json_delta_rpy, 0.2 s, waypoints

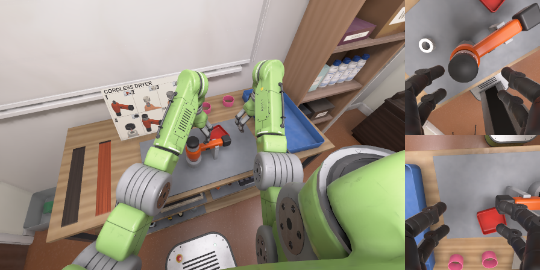R 489 -360 257, 0 0 -100, 0 100 0, 69, tips 18 -43 147, 18 42 147, -18 42 147, -18 -43 147. L 502 -118 258, 0 -1 -100, -57 -82 1, 77, tips 18 47 147, 18 -46 147, -18 -46 147, -18 46 147. Base. Head -17 53. Camera 104 -24 815, 57 -18 -80, -30 -95 0

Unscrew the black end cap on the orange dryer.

{"right": {"position": {"x": 0.0, "y": 0.1, "z": 0.1}, "rotation": {"roll": -0.1, "pitch": 0.0, "yaw": 0.0}, "thumb": {"thumb_x": 0.0, "thumb_y": 0.2, "thumb_z": 0.0}, "index": {"index_x": 0.0, "index_y": 0.6, "index_z": -0.5}, "middle": {"middle_x": 0.0, "middle_y": 0.6, "middle_z": -0.5}, "ring": {"ring_x": 0.0, "ring_y": -0.6, "ring_z": -0.6}}, "left": {"position": {"x": 6.1, "y": 7.7, "z": -12.8}, "rotation": {"roll": 0.1, "pitch": 0.1, "yaw": 1.0}, "grip": 0.45, "thumb": {"thumb_x": 0.0, "thumb_y": -11.0, "thumb_z": 0.0}, "index": {"index_x": 0.0, "index_y": 11.0, "index_z": 0.0}, "middle": {"middle_x": 0.0, "middle_y": 11.0, "middle_z": 0.0}, "ring": {"ring_x": 0.0, "ring_y": -11.0, "ring_z": 0.0}}, "base": {"forward": -0.1, "left": 0.2, "turn_left": 0.0}}
